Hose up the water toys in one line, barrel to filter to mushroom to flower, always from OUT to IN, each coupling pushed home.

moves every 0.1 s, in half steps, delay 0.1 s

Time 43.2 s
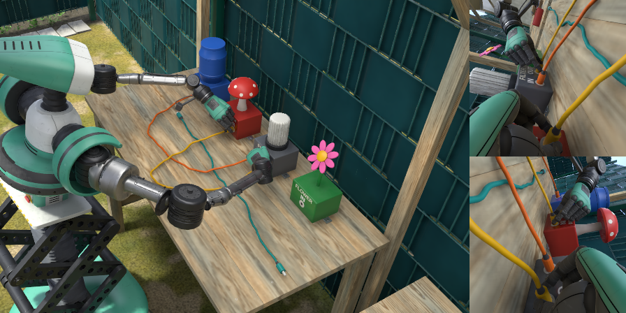C541 R545796583541576551448474581002t518536624i517561626m506545562r490543556l478542551e486745480 L514798635559581503459526588002t519464624i517439626m506455562r490457556l478458551e397756646

R523502505484504488500 L515506518518496509500
hold
R523502503
hold
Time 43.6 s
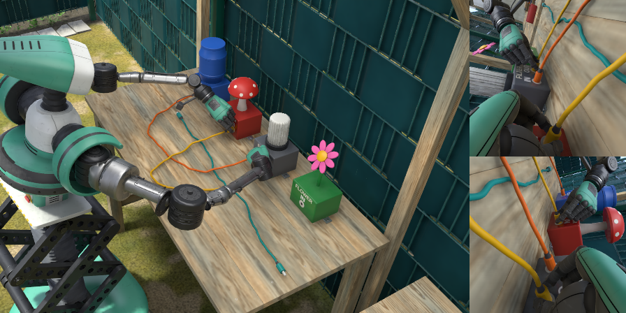C541 R545796583546577544447483583002t519536624i517561626m506545562r490543556l478542551e486744481 L514798635555583510458516589002t520464624i517439626m506455562r490457556l478458551e398753646

R521502503t500527488i504469486 L511506519t499474488i504529487
R510502502t500509497i501489497 L508504511t500491497i501511497
R502502502t500499500i500501500 L503500504t500501500i500499500
R500502502500502498500t500499500i500501500 L500500500t500501500i500499500
R498500500t500499500i500502500 L500498500502500502500t500502500i500499500
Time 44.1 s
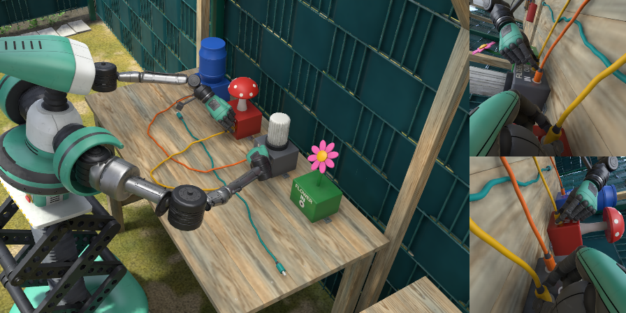C541 R545796583547577544448484584005t519534624i517563627m506545562r490543556l478542551e486744480 L514798635555583512457516589004t521465624i517437626m506455562r490457556l478458551e397753648

R496492499495500497500t500499500i500502500 L498492498505500503500t499502500i500499500
R495482497491500495500t499495499i499505499m500499502r500499501l500499501 L495482497507500505500t498507500i499495500m500501502r500501502l500501501
R489470496489500494500t497489500i499508499m500499506r500499502l500500503 L491470493511500506500t496513500i499490499m500501506
R483462494487500492500t497489500i499508499m500498507r500498506l500499504 L486462488515500508500t496511500i499492499m500500507r500502506l500501504
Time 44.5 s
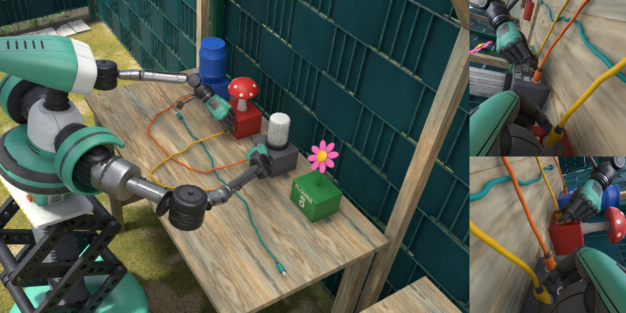C541 R545794583548577542448487584008t519532624i517565626m506545563r490543556l478542551e486743479 L514797635553584514457513589008t520468624i516435626m506455562r490457556l478458551e397751648

R483460492485500492500i499505500m500499507r500499504l501498506 L484460486515500508500i499496499m500499507r500501504l501503505e496450511
R485464492487500492500t498497500i499502500m500500506r500497504 L484464488511500508500t498502500m500500506r500503504l501502506
R489478494r500498503l500499502 L489478494507500505500m500501505r500502503l500500503
Rr500499503l500500502 Lm500500502r500501503l500499503
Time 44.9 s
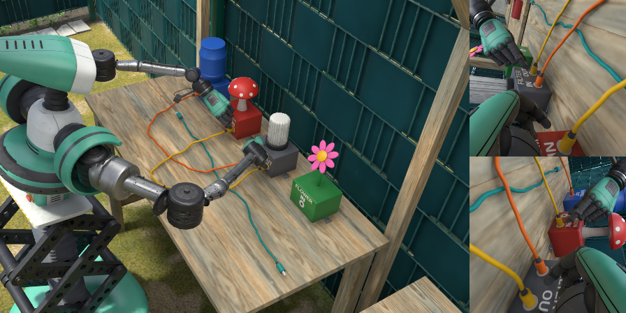C541 R541786581553578534447499585022t516521624i515573626m506543572r490540562l479540558e484738476 L510788632548585523457501590023t516479624i515427625m506456572r490460562l479461557e396741650

Rm500500501r500500502 L500500500m500500501r500500502l501500502
Lm500500501r500500502l501500502
Rr500501501 Lr500500502
Rr500501501l501499501 Lr500499501
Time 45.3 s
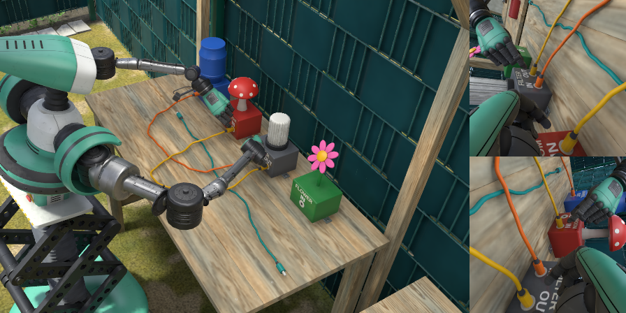C541 R541786581553578534447500585022t515521624i515573626m507543574r490539565l478540559e484738476 L510788632548585523457500590022t516479624i515427625m506457574r490461565l479461559e396741650

Rr500501501 L500498498r500499501
R498498500r500500501
L500498500
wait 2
R497496480498510500500 L488496500502492500500
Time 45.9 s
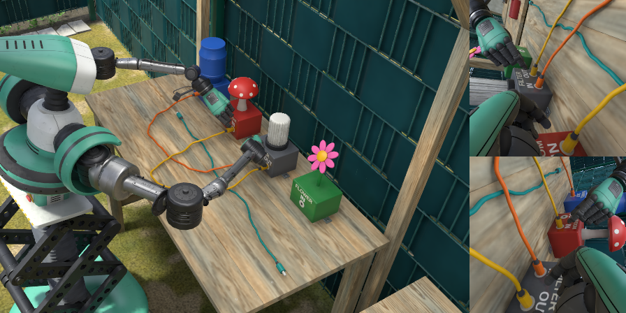C541 R540786581553578534447500585022t515521624i515573626m507543574r490540566l479539560e484738476 L510788632548585523457500590022t516479624i515427625m506457574r491460566l479461560e396741650

R494494458498520498500 L476494500502482500500
R489490441500528498500 L465490499504474497500
R488488433500534498500 L462490500504470497500
R491490427500538498500 L458492502504468497500
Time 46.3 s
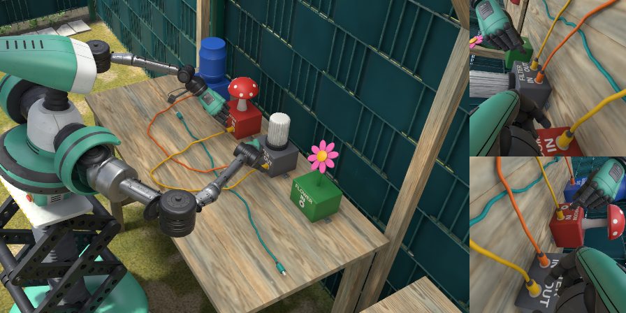C541 R539785571558578524461501592022t515521624i515573626m507543574r490540566l479539560e480738469 L505787633545584531445499583022t516479624i515427625m506457574r491460566l479461560e391737654

R495492426500538498500 L458496504504468499500e470442513
R501494425500538498500 L459496508504466499500e477444506
R507496424498538498500 L461498512504466499500
R511498424497538496500 L464496514504466497500
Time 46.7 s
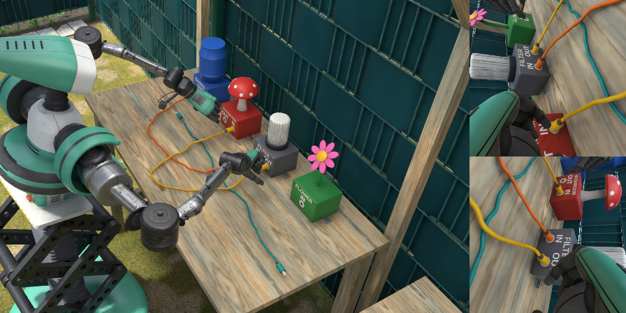C541 R539783555564577508487501599022t515521624i515573626m507543574r490540566l479539560e470739458 L496786635537582544427497568022t516479624i515427625m506457574r491460566l479461560e385725657

R513504425499540496500e465510469 L464500517504464497500
R515504427500540498500e468512474 L467500521504464497500
R519504426498538498500e472510478 L467502525506464499500
R521502424498538498500e475506482 L470500529506466499500
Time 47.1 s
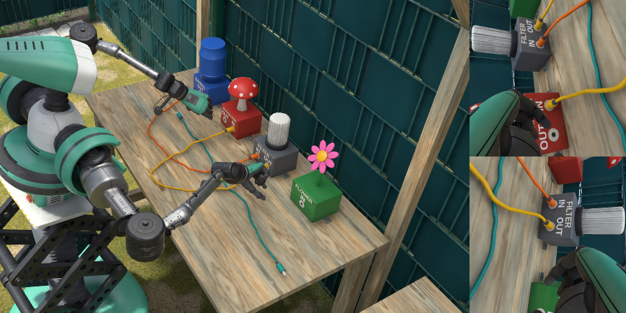C541 R543784537564575486519502598022t515521624i515573626m507543574r490540566l479539560e461741450 L487786640524579556411496545022t516479624i515427625m506457574r491460566l479461560e380723659

R519504424500538498500e475506483 L470502529506466497500
R519504424499538496500 L468506531504466497500
R519504426497538496500 L469508535504466497500
R519504426498538498500 L469510535506466499500
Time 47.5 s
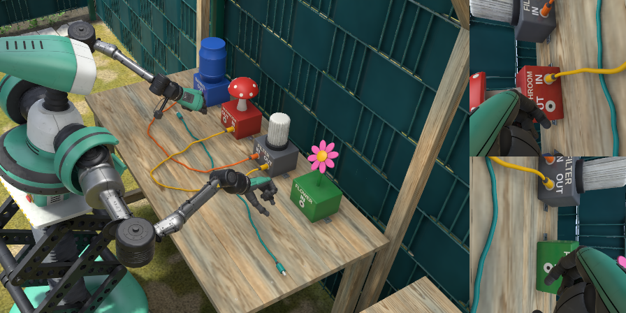C541 R547785520559574469544502590022t515521624i515573626m507543574r490540566l479539560e456742447 L480787647512577563402497522022t516479624i515427625m506457574r491460566l479461560e379723660

R521506424498540498500 L471512533506466499500e504496497
R519508424497540496500 L470512529506466499500t499500500
R519510424497538496500 L472512528506466499500
R517512425500538498500e493510495 L470516527504466499500
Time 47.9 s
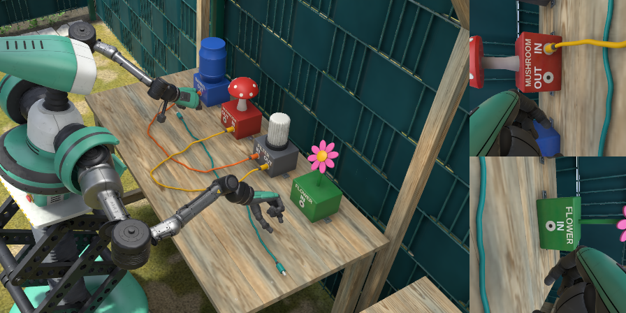C541 R550786506551573455565501576022t515521624i515573626m507543574r490540566l479539560e454742446 L474789653498575566400497501022t515479624i515427625m506457574r491460566l479461560e379723659

R515514425500538498500 L472516526504466497500
R514516429497536496500 L473516522506468497500
R513518435497534496500 L474514518506472499500
R510516446498528498500 L480512513504476499500
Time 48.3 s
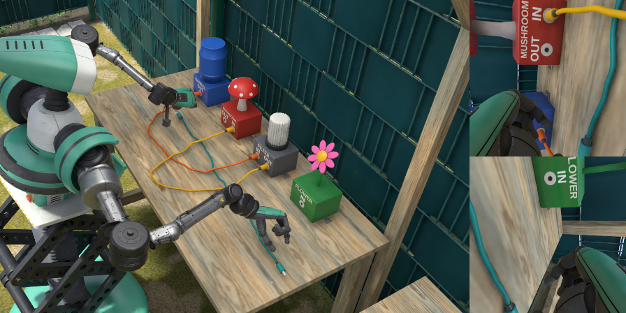C541 R553790488537572441585500553022t515521624i515573626m507543574r490540566l479539560e453743446 L467793658482573567403499475022t515479624i515427625m506457574r491460566l479461560e382726659

R506512461498520500500 L485510510502482500500
R503506477500510500500 L493506507502490500500
R501502492500504498500 L496502503
hold
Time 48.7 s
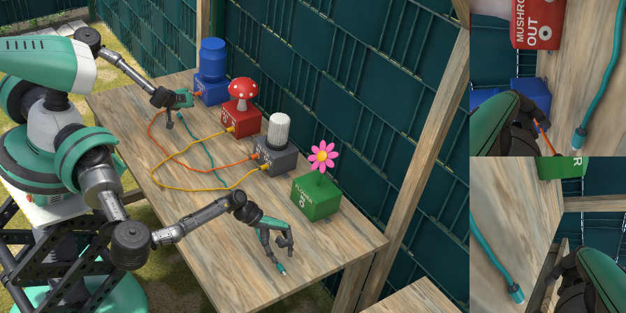C541 R554792482531572438589500545022t515521624i515573626m507543574r490540566l479539560e454743446 L465794660477572566406500466022t515479624i515427625m506457574r491460566l479461560e383727658

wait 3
R500498500
L500500502
hold
L500500500
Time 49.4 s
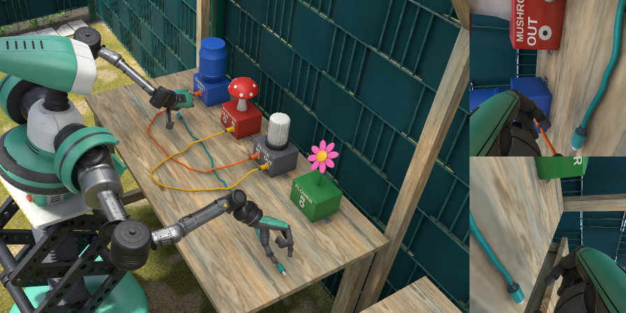C541 R554792482531572438589500545022t515521624i515573626m507543574r490540566l479539560e454743446 L465794660477572566406500467022t515479624i515427625m506457574r491460566l479461560e383727658

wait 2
R498514500500500502500t500504500i500495500 L500510500498494500500t500496500i500504500
R496530501t501509499i501490498r500500499l500500499 L500524500498486500500
R498542502t500501500i500497500r499500500 L502536500500482500500t500496500e528516486
R498544502t500505499i500494499 L502540500500484500500t501492499i501507499m500500499r500500499l500500499
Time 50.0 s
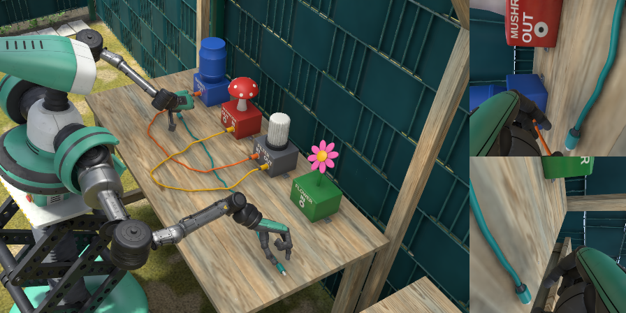C541 R554797483531572438589501545013t516526624i516566625m507543574r490540565l479539559e455743447 L465798660472572563409500459017t515475624i515430625m506457574r491460566l479461560e386729657

R498538500t501515496i502485496m500500498r500501498l500501498 L500538500t500499500i500501500m499500500r499500500l500501500
R498528498t500502500i500497500m500501500r500500501l500501500 L498532500500496500500t501492498i501508498m500500499r500500499l500500499
R500514500t499496501i499506501r500500501l500500501 L498520500t499503501i499498501m500500501r500500501l500500501
Rt500492502i498510502m500500502
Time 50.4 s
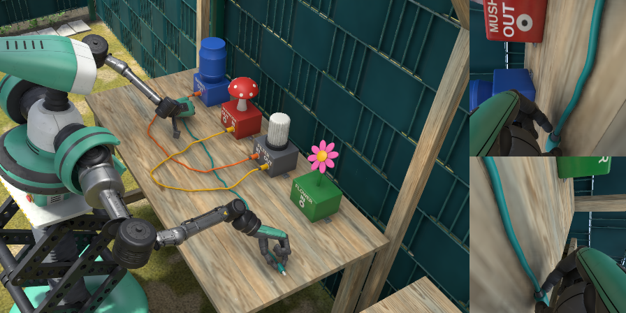C541 R553803483531572438589501545009t515529623i516563625m507544573r490540566l479539559e456742447 L465805660469572562411500455009t515470623i516436624m506457574r490460565l479461559e389733655

Ri499507501 Lt500505501
Rt500498501 Lt501504501i500497501
Rt500504500i500499500 Lt501498500i500502500
R500500500t500507500i500495500 L498500502t501495500i500505500
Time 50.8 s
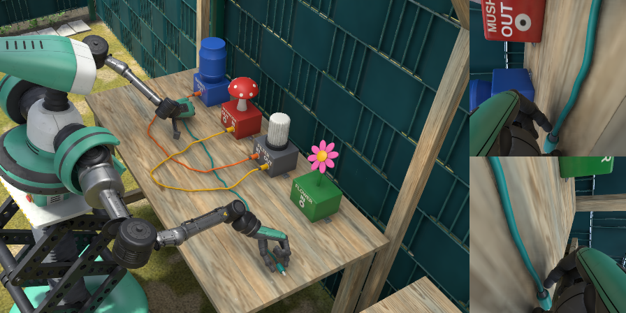C541 R553803483531572438589500545016t515525625i515568625m507543575r490540566l478539560e456742447 L465805660469572562411500455014t514474624i515433626m506457574r490460566l479461560e389733655

R502500498t500507500 L499498504t501494500i500506500
Rt501505500i501494500 Lt501495500i501506500
Rt500505500i501494500 Lt501496500i501506500
R500500498t500505500i501494500 Lt501495500i501507500
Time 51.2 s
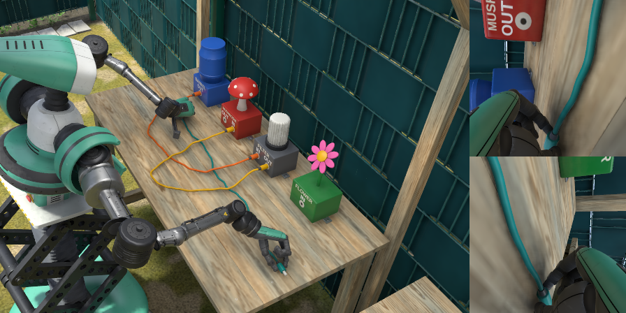C541 R554803483531572438589501545007t515532625i515564626m507543575r490540566l478539560e456742447 L465805660469572562411500455007t515469625i515438626m506457575r490460566l479461560e389733656

Rt500501499i500497499 Lt501495499i501507498m500500499r500500499l500500499
Rt501512496i502486495m500500498r500501499l501500499 Lt502483494i503518493m500500497r500500497l500500497
Rt503523491i505476490m500500497r500500497l501500497 Lt502478491i504522490l501500497
Rt503523491i504477491 Lt501485495i502513495m500500497r500500497
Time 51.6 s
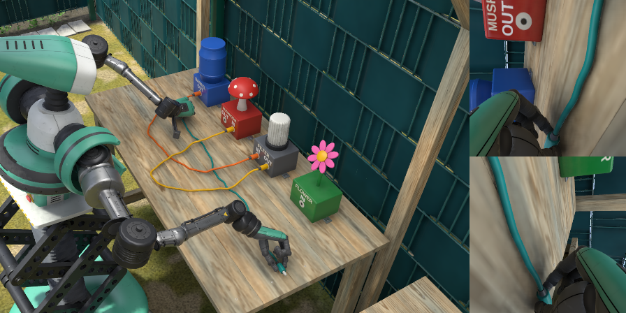C541 R554803482531572438589500545003t515534624i517561626m507543573r490540565l479539559e456742447 L465805660469572562411500455004t515468624i516441626m506457572r490460564l479461558e389733656

Rt502518493i502482493m500500497r500500497l501500497 Lm500500497r500500497l501499497
R498506500t503520492i499479491m500500497r500500497l501500497 L502498500t501487496m500500497
R502496500t503519493i502481492m500500497 L502494500m500500497r500500497
R500486502t504521492i503480492m500500497r500500497l500500498 L502484500500502500500m500500497r500500497l500500498
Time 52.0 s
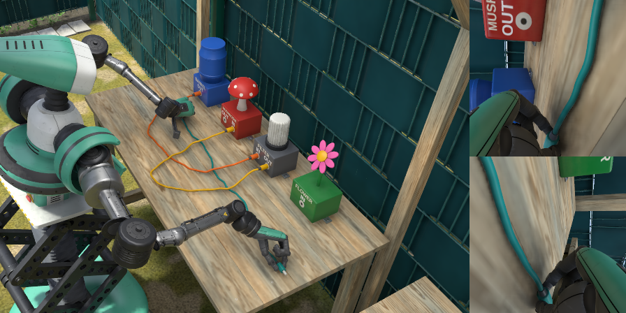C541 R554803482531572438589501545003t514534624i516561625m507543569r490540561l479539555e456742447 L465804660469572562411500455004t515467624i516440625m506456569r491460561l479460555e389733656

R501476506500496500500t503513496i502487496m500500497r500501497l500500498 L502476498500504500500
R500472510502486502500m500500497l500500498e485506492 L503474495498510500500m500500497r500499497l500500498
R500472512503478504500m500500497r500501497l500501498e478508489 L505476493498518500500
R501470520503470504500m500500497 L509474491496526501500m500500497l500499498
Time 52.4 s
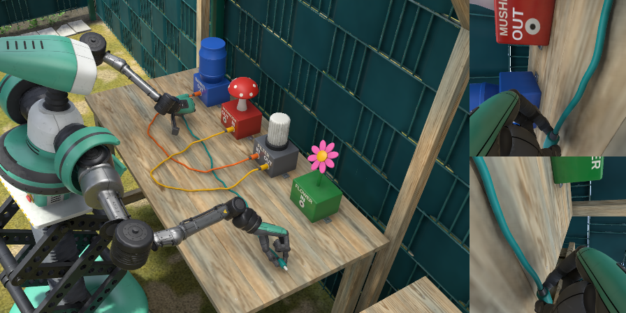C541 R554799484534573440586501551004t515534624i516561625m507544566r490540559l479539553e454743446 L466800660472573563408499460004t515467624i516440625m507456566r491460558l479460553e387731657

R502464528501466504500 L513468490496532501500r499499499
R503464534501462504500t502515495i502485495m500501498r500501499l500501499 L514468488496534501500e470476513
R503464536503462506500t502518494i503482493 L518466487496534501500m500499498r499499499l500499499e471474510
R503470534503462506500t503521492i504479491r499502499l500501499 L520468487494534501500e471480510
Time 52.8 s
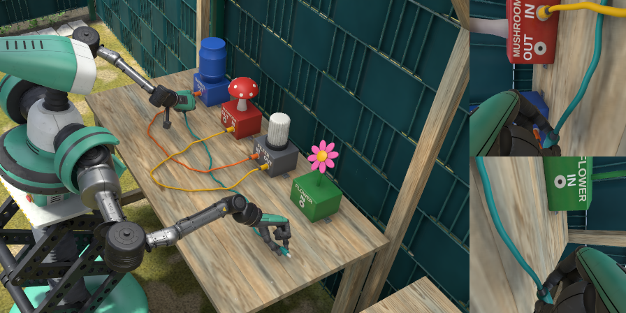C541 R555792490546574451571503570004t515534624i515561625m507544563r490541557l478541551e451743445 L469794658486574566402498482004t515467624i516440625m507456564r490459557l478459551e382727659

R503474534503462506500t503524491i504476490 L520470485494536501500e473488510
R505478534503462504500t504527489i505474489l500501500 L518476485496536501500t502485495i503515494r500499499e477488508
R505480536503464504500t504529487i502471486 L518478487496534501500
R505484536501464506500t507528487i497471485 L520482487494534501500t502487496i502514495
